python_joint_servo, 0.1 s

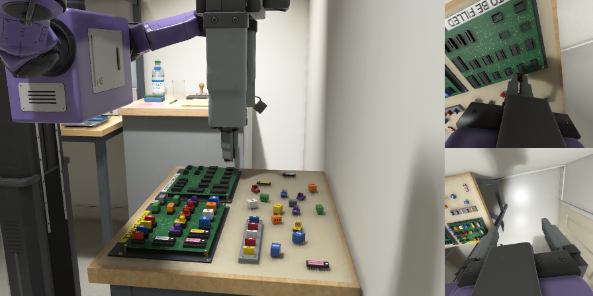R joints 123 56 56 35 -30 -126 20, 519 -632 307, 0 0 -100, 0 -100 0, 94. L joints 110 23 58 109 80 73 27, 429 50 75, 1 0 -100, 51 86 0, 9. Torso joints 741. Base. Camera 560 -996 357, -14 96 -24, 99 14 -1
right.servo_j([2.148, 0.971, 0.974, 0.616, -0.523, -2.206, 0.355])
right.gripper.move(0.094)
left.servo_j([1.912, 0.401, 1.012, 1.894, 1.403, 1.275, 0.474])
left.gripper.move(0.009)
torso.move(0.741)
base.move(0.000, 0.000, 0.000)

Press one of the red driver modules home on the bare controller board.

right.servo_j([2.149, 0.971, 0.974, 0.617, -0.523, -2.205, 0.355])
left.servo_j([1.905, 0.357, 1.043, 1.979, 1.360, 1.277, 1.028])
left.gripper.move(0.000)
